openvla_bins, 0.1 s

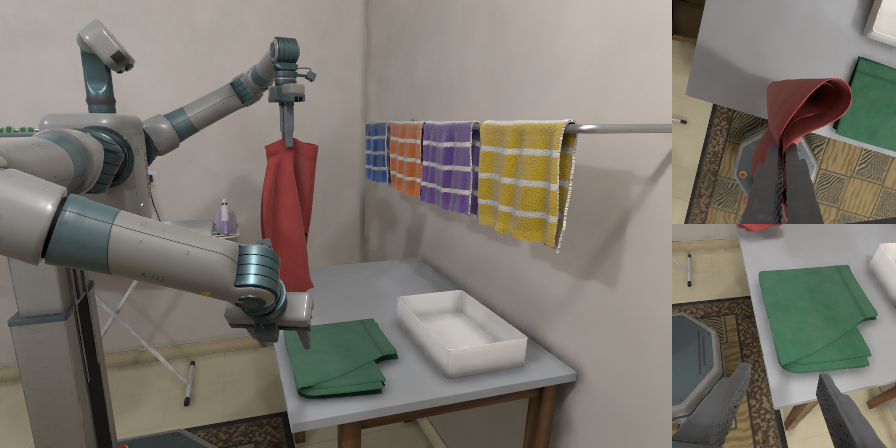R -94 215 762, 7 56 83, 100 2 -10, 69. L -146 -245 1238, 0 97 25, 63 19 -75, 5. Base. Camera 1392, 0 -97 -24

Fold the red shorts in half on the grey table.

128 128 128 128 128 128 137 128 128 128 128 128 128 0 128 128 128
